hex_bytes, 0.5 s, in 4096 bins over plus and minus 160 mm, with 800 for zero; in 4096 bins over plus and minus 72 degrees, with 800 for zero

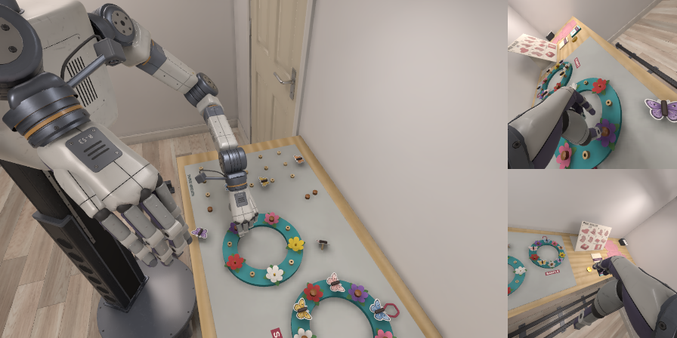R -137 294 221, 0 100 0, 87 0 -50, 96, tips 15 -12 123, 21 106 124, 4 106 125, -13 107 122, -28 104 102. L -45 744 527, 0 100 0, -30 0 95, 13, tips 15 -27 124, 15 -67 126, 6 -43 72, -10 -40 62, -22 -39 57. Base. Camera 800, 0 68 73, 100 0 0

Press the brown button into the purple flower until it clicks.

8008008008008008000008008008008008008008008008008008008008008008007FE80187F800800800DDB80080080080080080080480580E80180081F800800800800800800
